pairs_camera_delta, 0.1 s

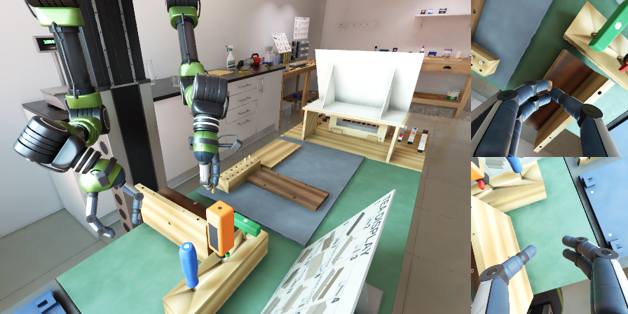R -256 151 560, 32 94 13, -78 34 -53, 39, tips 0 -29 145, 12 28 146, -12 28 146. L -66 68 648, 3 85 53, -14 53 -84, 0, tips 0 8 144, 12 -10 146, -12 -5 145. Base. Camera 534, -1 -89 -46

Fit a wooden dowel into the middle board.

R: position x=+0 y=+0 z=+0 rotation rx=+0.1 ry=+0.0 rz=+0.0 grip=+1 thumb thumb_x=+0 thumb_y=+0 thumb_z=+0 index index_x=+0 index_y=+0 index_z=+0 middle middle_x=+0 middle_y=+0 middle_z=+0 | L: position x=-18 y=+25 z=-54 rotation rx=+0.1 ry=+3.9 rz=+2.1 thumb thumb_x=+0 thumb_y=-3 thumb_z=-1 index index_x=+0 index_y=+5 index_z=-2 middle middle_x=+0 middle_y=+0 middle_z=+0 | base forward=+0 left=+0 turn_left=+0.0
